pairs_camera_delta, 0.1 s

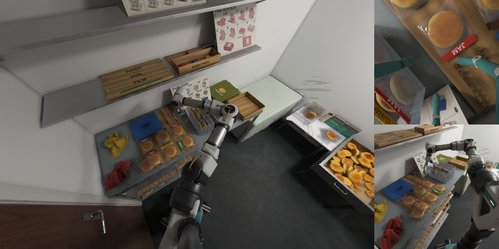R -49 -69 1137, -1 52 85, -79 -53 31, 90, tips 0 -51 200, 44 26 200, -45 25 200. Base. Head -68 56. Camera 1054, 0 -55 -84

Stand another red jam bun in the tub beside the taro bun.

position x=-36 y=+26 z=+22 rotation rx=-1.0 ry=+6.1 rz=+9.2 grip=+1 thumb thumb_x=+0 thumb_y=+0 thumb_z=+0 index index_x=+0 index_y=+0 index_z=+0 middle middle_x=+0 middle_y=+0 middle_z=+0 | base forward=+0 left=+0 turn_left=+0.0 | head pan=+0.1 tilt=+0.0
